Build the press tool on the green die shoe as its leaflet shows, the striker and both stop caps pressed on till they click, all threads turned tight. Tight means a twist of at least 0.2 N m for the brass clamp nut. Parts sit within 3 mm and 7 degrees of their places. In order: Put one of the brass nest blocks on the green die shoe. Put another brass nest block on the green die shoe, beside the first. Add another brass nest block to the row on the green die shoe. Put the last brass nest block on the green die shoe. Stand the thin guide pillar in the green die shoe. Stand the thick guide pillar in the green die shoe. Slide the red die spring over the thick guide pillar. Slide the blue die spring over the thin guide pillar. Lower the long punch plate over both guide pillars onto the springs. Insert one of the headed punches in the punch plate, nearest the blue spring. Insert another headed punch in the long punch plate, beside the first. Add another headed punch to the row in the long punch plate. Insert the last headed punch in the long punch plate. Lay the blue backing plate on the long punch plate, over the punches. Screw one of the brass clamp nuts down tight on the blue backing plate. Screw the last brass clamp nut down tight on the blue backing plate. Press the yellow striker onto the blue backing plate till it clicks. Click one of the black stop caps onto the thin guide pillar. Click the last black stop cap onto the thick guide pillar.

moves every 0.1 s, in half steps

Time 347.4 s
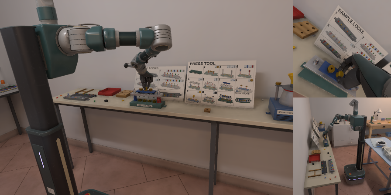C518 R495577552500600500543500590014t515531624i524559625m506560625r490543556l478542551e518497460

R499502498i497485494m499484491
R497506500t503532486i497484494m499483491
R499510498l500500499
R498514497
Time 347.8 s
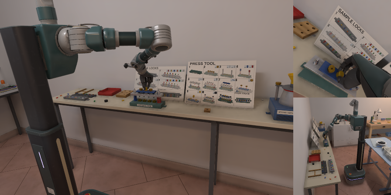C518 R495577552500600501543499590013t515532624i523559625m504559624r490543556l478542551e518497460

R498518497
R498522497
R498524497
Rt504532486m501485494
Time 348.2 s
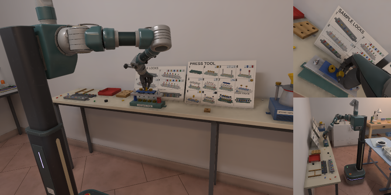C518 R494577552500600501543499590012t514532624i523559625m504559624r490543556l478542550e518497461

hold
hold
R500510497
R499500498
R499492498
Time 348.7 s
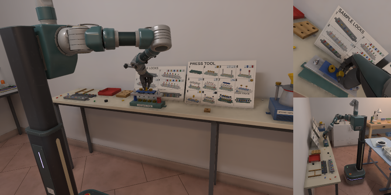C518 R494577552500600500543500590012t515532624i523559625m504559625r490543556l478542550e518497461

R499486498
R499484498
hold
R497486500502498499500m501484491
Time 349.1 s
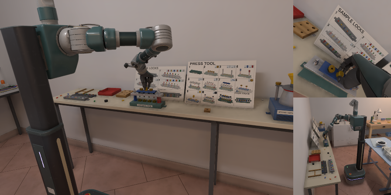C518 R495577552500600500543500590013t515532624i523560625m504560626r490543556l478542550e518497460

R497488500502496499500
R497490500500496500500
hold
hold
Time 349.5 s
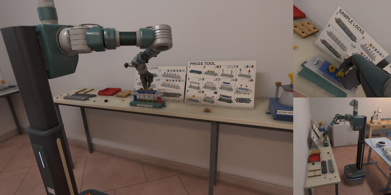C518 R495576552500600500541500591012t515532624i523560625m503559625r490543556l478542550e518496459

hold
R497494500
R497498500
R496500498
R496500498
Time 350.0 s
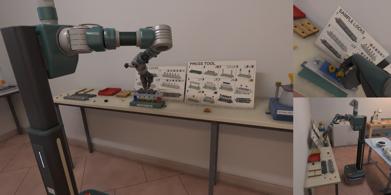C518 R495577552500600500541500591012t515532624i523560625m503559625r490543556l478542550e518497460

hold
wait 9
Rt502523492i498488496m502489495
Rt500507498i500496499m501497499
Rt500499500i500501500m499500500
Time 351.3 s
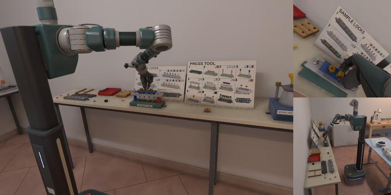C518 R495577552500600500541500591014t515531624i523560626m504559625r490543556l478542550e518497460

Rt500499500i500501500m499501500
Rt500499500i499502500m499502500
Rt500499500i500502500m500502500
Rt500495500i500507500m500507500r500499502l500499501
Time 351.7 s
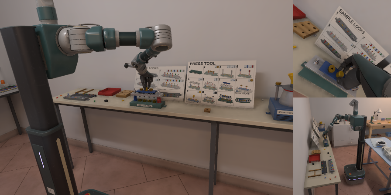C518 R495577552500600500541500591019t515529624i523563626m503562625r490543556l478541550e518497460

Rt500490500i500511500m501512500r500497503l500499503
Rt500488500i500514500m502514500r500497505l501498506
Rm503510500r500499506l501500504
Rr500500505l501500502
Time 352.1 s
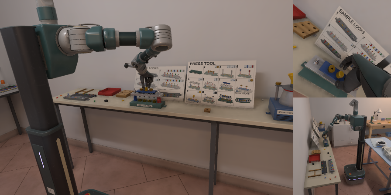C518 R495577552500600500541500591044t514518624i523576626m505576625r490540561l478540555e518497460

Rr500499503l501500502
Rr500500502l500500502
Rr500500502
Rl500500502
hold
R497494500r500500501
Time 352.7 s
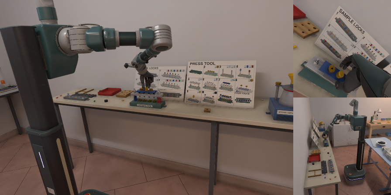C518 R495577552500600500541500591047t514516624i523578626m506577625r490540566l478540559e518497460

R497478500
R493460501l501499501
R481450508
R461450515500502500500
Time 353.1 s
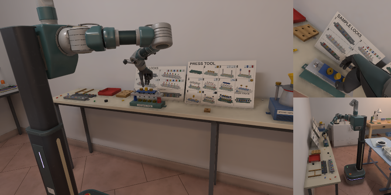C518 R493569553500600500541500591047t514516624i523578626m506577625r490540566l479539560e518495459

R428462531500504500500
R399478543500508500500
R380494551499508498500e470504612
R375504552499508498500e456508623
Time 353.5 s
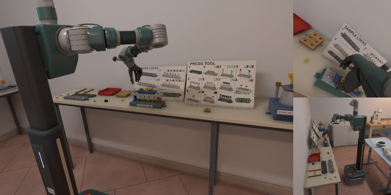C518 R473566562500600499545500589047t514516624i523578626m506577625r490540566l479539560e515494475

R375510552502508499500e447514620
R374518550502508499500
R376524549500508500500
R376530549500508500500
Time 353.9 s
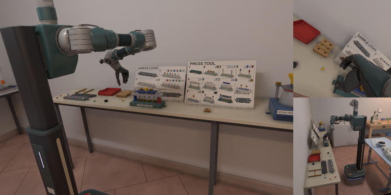C518 R449570572500600499551500586047t514516624i523578626m506577625r490540566l479539560e502498499

R378536549500508500500
R381544549503508500500
R386554546501506502500
R394560542500506500500
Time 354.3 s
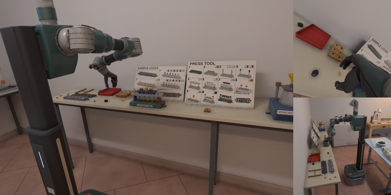C518 R428578581500600500554500584047t514516624i523578626m506577625r490540566l479539560e482507517

R409566536502506499500
R427570529502504499500
R454568518
R475560510
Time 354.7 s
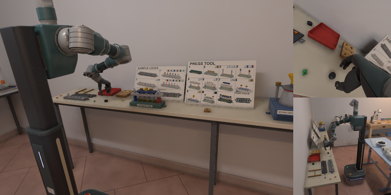C518 R412593587501600499557500582047t514516624i523578626m506577625r490540566l479539560e465516524

R491546502
R496532498
R499516498
hold
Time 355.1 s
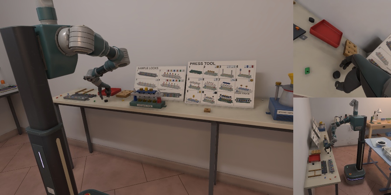C518 R412599588500600500557500582047t514516624i523578626m506577625r490540566l479539560e462520524

hold
Rt501501500i500499500m500499500
R502506499t501505500i500494500m500495500
R503514500
R501522502t500505500i500494500m500495500
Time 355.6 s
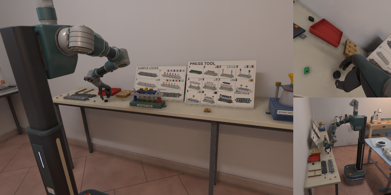C518 R412601588500600500557500582038t515520624i523572626m506573625r490540566l479539560e462521523

R501524502t500504500i500494500m500495500
R499524498t500504500i500494500m500495500
R499518498t500504500i500494500m500495500
Rt500505500i500494500m500495500
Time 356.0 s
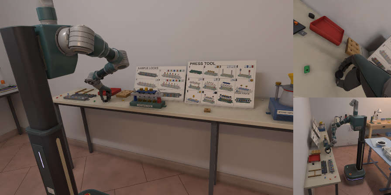C518 R412605588500600500557500582027t515524625i523565626m506567625r490540566l479539560e460523523

Rt500505500i500494500m500495500
Rt500502500i500498500m500495500
R499500498t500499500i500499499m500495500
Rt500502499i500497499m500499499
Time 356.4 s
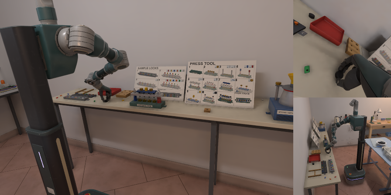C518 R412605588500600500557500582024t515524625i524564626m506563626r490540566l479539560e460524523

Rt500509498i500494499m500498499r500500499l500500499
Rt501515497i499492498m500497498r500500497l500500497
Rm500496498l501500497
Rm500495498r500500497
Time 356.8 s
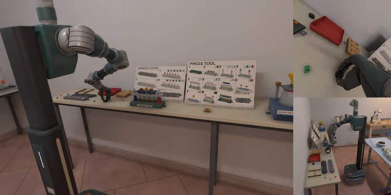C518 R412605588500600500557500582021t515526625i524562626m506562625r490540564l479539557e460524523

Rr500500497l501501497
Ri499492498r500500497
R499488498t502513497r500500497l500500498
R499470498r500500497l500500498
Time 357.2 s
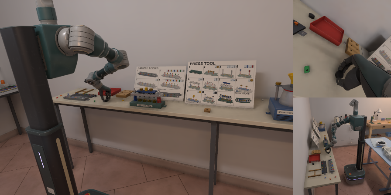C518 R412604588500600500557500582021t515526625i524562626m506562625r490540560l479540554e461523523

R508444497t502514496l500500498
R524418489500498500500m500495498r500501497l500501498
R548404480500494500500i498491497
R572402469500492500500t502515496i498490497m500494498l500501499
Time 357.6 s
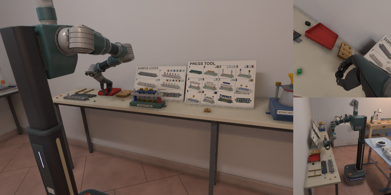C518 R419588586500600500555500584021t515527624i524562626m506562625r490541557l479540552e469514523

R592414459500492500500t503516496r499501499l500501499e603446453
R604424454500492500500
R610436452498490501500r500501499l500501499
R613446450497490500500
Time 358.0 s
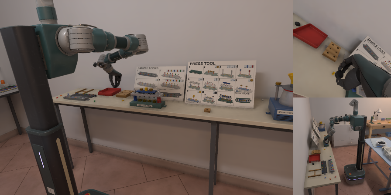C518 R440573577500600500549500587021t516527624i525562626m507562625r490541556l478542551e491503511

R615456449497492500500
R617464449499492498500r499502499
R612476451500492500500
R600488455500492500500
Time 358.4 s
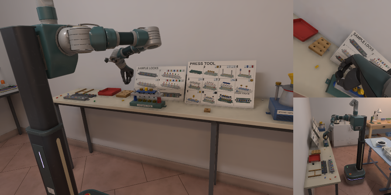C518 R464567567500600500544500590021t516527624i525562626m507562625r490543556l478542551e508496490

R579502464
R558518473
R533530484
R515532493
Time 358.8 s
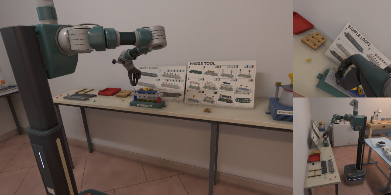C518 R474571562500600500543500590021t516527624i525562626m507562625r490543556l478542551e514496478

R502522499
hold
hold
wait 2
R497500500
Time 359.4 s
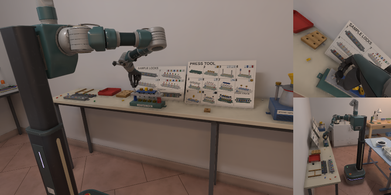C518 R475573562500600500543500590021t516527624i525562626m507562625r490543556l478542551e514497478

R497502500
R497504500500498500500
R497506500
R497506500
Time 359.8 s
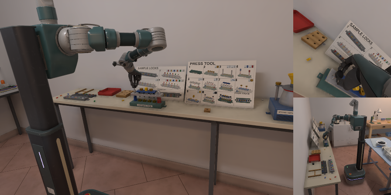C518 R475574562500600500542500591021t516527624i525562626m507562625r490543556l478542551e514498478

R497506500
R497506500
R497508500
R496510498
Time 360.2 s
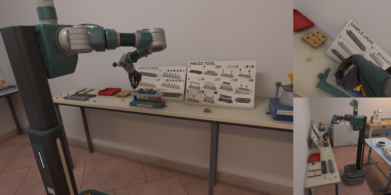C518 R475575562500600500542500591021t515527624i524562626m507562625r490543556l478542551e513499478

R496498498
hold
hold
hold
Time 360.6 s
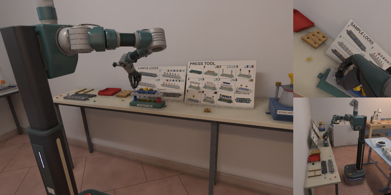C518 R474575562500600500542500591020t516527624i525562626m507562625r490543556l478542551e513499478

R499498498
hold
R499496498
R496488498
R496484498
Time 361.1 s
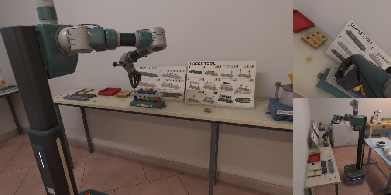C518 R475574562500600500542500591020t516527624i525562626m507562625r490543556l478542551e514498478

R497488500
hold
R497498500
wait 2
Rt503515496i498489496
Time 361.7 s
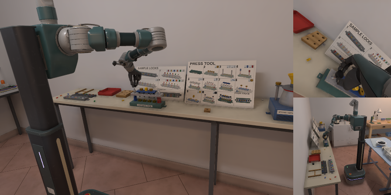C518 R475573562500600500542500591020t516527624i525562626m507562625r490543556l478542551e514498478

R496502501502500499500
R496506501
R497508500
R499508498
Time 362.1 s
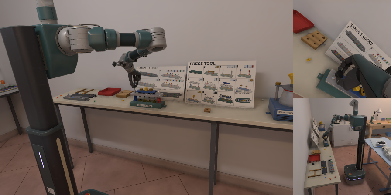C518 R474574563500600501542499591020t517527624i525562626m506562625r490543556l478542551e513498478

R498508497
R496508498
R497508500
R497508500
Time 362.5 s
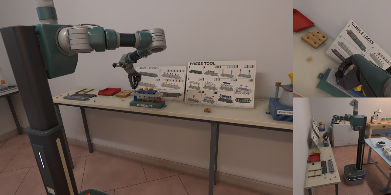C518 R474576563500600501542499591020t517527624i525562626m506562625r490543556l478542551e513499478

R499508498
R496506498
R497504500
R497504500
